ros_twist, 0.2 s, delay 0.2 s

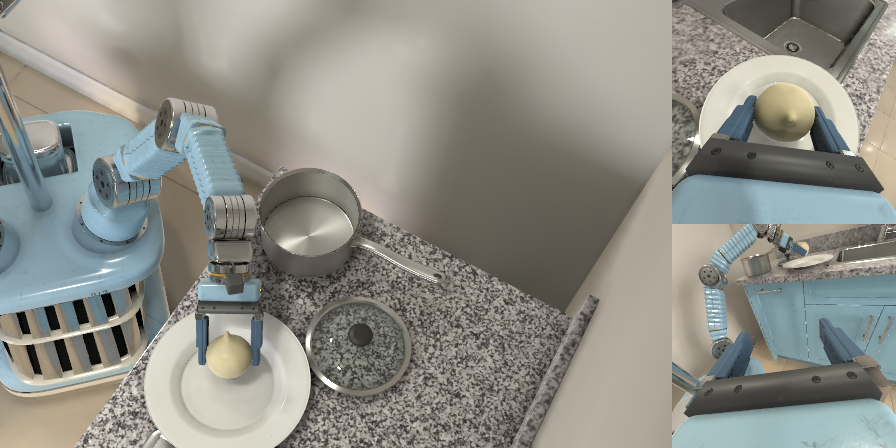R 310 -232 957, 34 93 -17, 94 -34 -1, 94. L 636 313 980, 79 -20 -58, -28 -96 -5, 74. Camera 1215 239 2408, -47 18 -86, 26 96 6

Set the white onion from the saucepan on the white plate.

right_twist: {linear: {x: 0.000, y: 0.000, z: 0.000}, angular: {x: 0.00, y: 0.00, z: 0.00}}
right_gripper: {position: 0.094}
left_twist: {linear: {x: 0.020, y: -0.014, z: -0.110}, angular: {x: 0.00, y: 0.07, z: 0.04}}
left_gripper: {position: 0.072}
